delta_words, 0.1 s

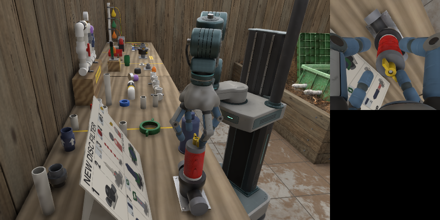R 104 348 580, 0 100 1, 31 1 -95, 64, tips 0 -43 158, 43 0 157, 0 40 157, -44 0 157. Base. Camera 558, 2 43 90, 100 -4 0

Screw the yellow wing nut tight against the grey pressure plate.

R left 10 near 6 ccw 1 close 3t500506500i495500500m500497501r506500500 B500500500
